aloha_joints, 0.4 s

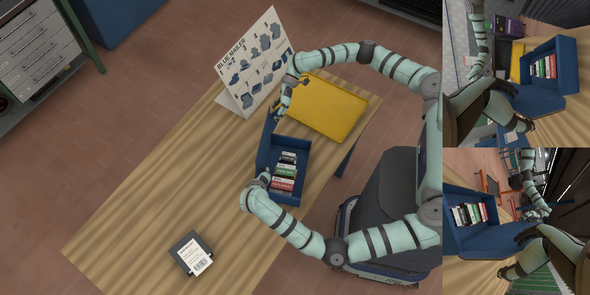R joints 69 56 -43 84 130 -63 -64, 616 -128 218, 51 31 -80, -20 95 24, 60, tips 13 3 105, 18 76 105, 4 76 106. L joints 70 41 -22 65 130 -105 -71, 632 158 210, 50 -31 -81, 52 85 -1, 60, tips 13 -3 105, 18 -76 105, 3 -76 105. Torso joints 216. Base. Camera 497 679 1423, 20 -45 -87, -96 -25 -10
[1.218, 0.711, -0.381, 1.142, 2.276, -1.840, -1.244, 0.74, 0.013, -0.003, 0.105, 0.018, -0.076, 0.105, 0.003, -0.076, 0.105, 1.213, 0.971, -0.746, 1.463, 2.270, -1.096, -1.117, 0.74, 0.013, 0.003, 0.105, 0.018, 0.076, 0.105, 0.004, 0.076, 0.106, 0.216, 0.000, 0.000, 0.000]

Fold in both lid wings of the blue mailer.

[1.163, 0.732, -0.353, 1.226, 2.242, -1.740, -1.163, 0.75, 0.012, -0.004, 0.105, 0.018, -0.076, 0.105, 0.003, -0.076, 0.105, 1.199, 0.988, -0.748, 1.501, 2.234, -1.037, -1.063, 0.74, 0.013, 0.002, 0.105, 0.018, 0.075, 0.105, 0.004, 0.075, 0.106, 0.216, 0.000, 0.000, 0.000]
